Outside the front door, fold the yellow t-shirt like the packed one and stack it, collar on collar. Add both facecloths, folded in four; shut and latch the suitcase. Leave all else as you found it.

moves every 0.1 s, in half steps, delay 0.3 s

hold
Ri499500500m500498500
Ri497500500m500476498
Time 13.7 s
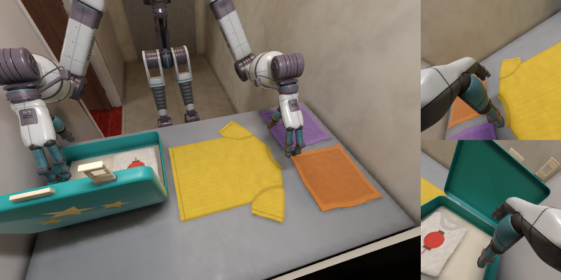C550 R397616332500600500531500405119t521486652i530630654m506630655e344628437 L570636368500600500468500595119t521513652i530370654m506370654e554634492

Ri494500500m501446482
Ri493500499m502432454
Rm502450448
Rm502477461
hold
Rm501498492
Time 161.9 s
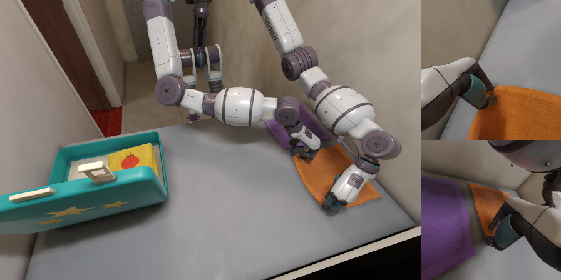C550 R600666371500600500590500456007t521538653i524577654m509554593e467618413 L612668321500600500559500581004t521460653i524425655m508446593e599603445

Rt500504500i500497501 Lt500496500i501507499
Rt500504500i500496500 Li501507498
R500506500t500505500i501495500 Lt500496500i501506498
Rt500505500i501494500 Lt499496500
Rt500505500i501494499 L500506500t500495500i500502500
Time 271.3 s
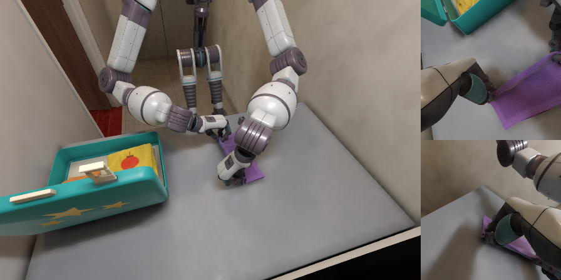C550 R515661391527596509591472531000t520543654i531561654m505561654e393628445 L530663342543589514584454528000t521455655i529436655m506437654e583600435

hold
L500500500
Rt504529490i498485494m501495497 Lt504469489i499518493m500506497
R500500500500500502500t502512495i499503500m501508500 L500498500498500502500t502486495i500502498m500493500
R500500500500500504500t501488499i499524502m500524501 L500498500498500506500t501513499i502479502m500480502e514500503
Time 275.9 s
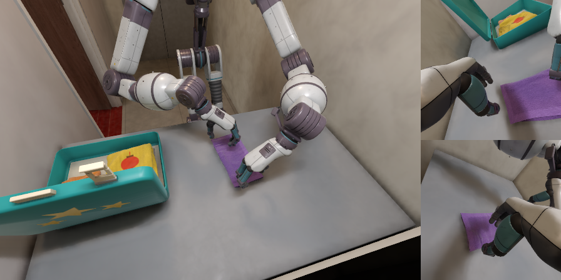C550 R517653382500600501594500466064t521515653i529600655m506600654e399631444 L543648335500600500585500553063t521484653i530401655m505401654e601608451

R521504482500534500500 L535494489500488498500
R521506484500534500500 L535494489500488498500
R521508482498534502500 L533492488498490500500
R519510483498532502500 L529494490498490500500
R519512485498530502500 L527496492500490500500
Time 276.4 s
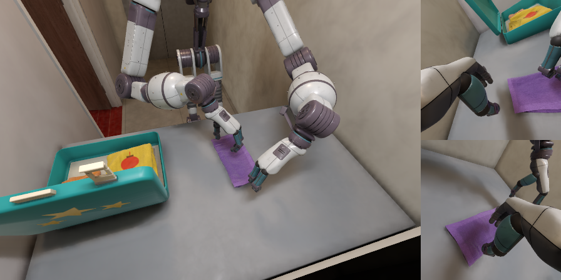C550 R522653377501600501576500435064t521515653i529600655m506600654e412639449 L553646332500600500578500563063t521484653i530401655m505401654e605606452

R517512487498530502500 L525496494500490500500
R515512489498528500500 L521496493500492500500
R511512493500524500500 L516498495500494500500
R508512495500518502500 L512496495500494500500
R508512495498514502500 L508498497
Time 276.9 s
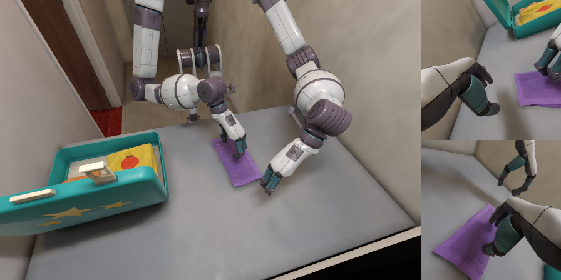C550 R527656373500600500556500417064t521515653i529600655m506600654e422643452 L560644330500600500572500570063t521484653i530401655m505401654e606606453

R506514496498510500500 L508498497500496500500
R504514498500508500500
R504510498500508500500 L506498498500498498500
R504510498500508500500 L504498498498498498500
R502510498500508502500 L504500498500498500500
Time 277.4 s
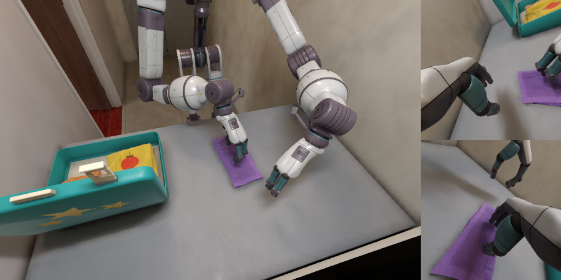C550 R529659371500600500541500409064t521515653i529600655m506600654e430646456 L563644329500600500568500573063t521484653i530401655m505401654e607605453

hold
R500502498
hold
R500500500
hold
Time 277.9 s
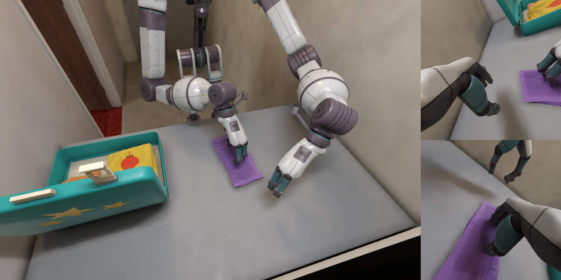C550 R530661371500600500535500407064t521515653i529600655m506600654e432647458 L564644328500600500567500574063t521484653i530401655m505401654e608605453

hold
R502506498
R502516494
R502522494
R502520496
R502516498
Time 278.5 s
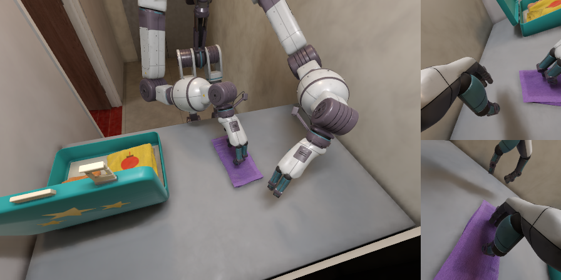C550 R530662370500600500536500407064t521515653i529600655m506600654e432647458 L564643328500600500567500574063t521484653i530401655m505401654e607605453

R500516498m500501500
R500514500i501500500
R500510500t500501500i501501500
hold
Rm501503501 L500500498
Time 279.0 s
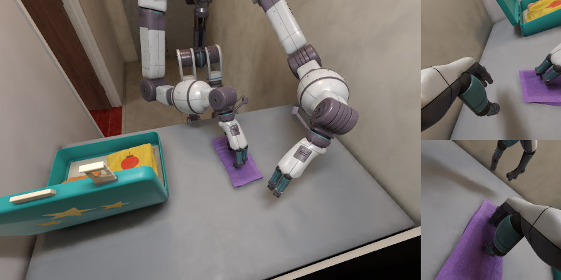C550 R530666369500600500536500407064t521515653i529599655m506599654e432647458 L564643328500600500567500574063t521484653i530401655m505401654e607605453

hold
hold
Rt500502500
R500508500t500504500i500497500m500498500
Rt500506500i500495500m500496500
hold
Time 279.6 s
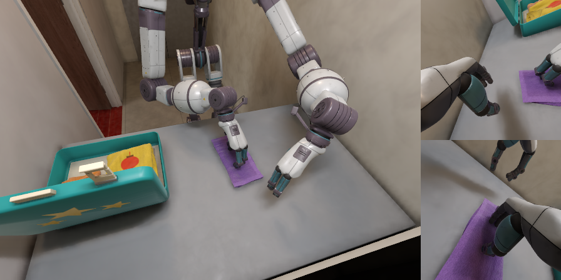C550 R530666369500600499535499406064t521515653i530600654m506599654e432647459 L564643329500600500567500574063t521484653i530401655m505401654e607605453

Rt500505500i500495500m500496500
Rt500504500i500495500m500496500
Rt500504500m500496501
Rt500504500i500495500m500496501
Rt500504500i500495500m500496500
Rt500504500m500495500
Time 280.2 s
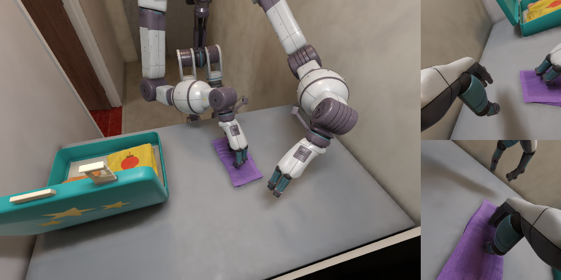C550 R530666369500600499536500407055t521520653i530595654m506595654e432647458 L564643329500600500567500574063t521484653i530401655m505401654e608605453

Rt500504500i500495500m500495500
Rt500504500i500495500
Rt500505500m499496500
Ri500495500m499496500
Rt500505500i500495500m500496500
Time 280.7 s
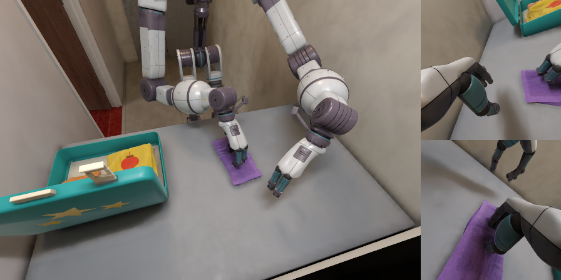C550 R530666369500600499536500407044t521524653i530589654m506588654e432647458 L564643329500600500567500574063t521484653i530401655m505401654e607605453

Rt500505500i500495500m500496501
Rt500505500i500495500m500496501
Rt500505500i500495500m500496500
Rt500506500i500495500m500495500
Rt500506500i500495500m500495500
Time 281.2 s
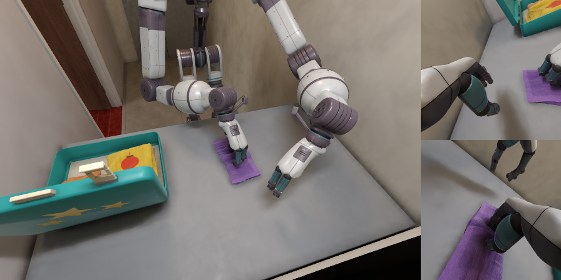C550 R530665369500600500536500407034t521529653i530583655m506583654e432647458 L564643328500600500567500574063t521484653i530401655m505401654e607605453

Rt500506500i500494500m500496500
Rt500506500i500494500m500495500
Rt500506500i500494500m500495500
R500508502t500507499i500493499
Rt500508499i500493499m500495500
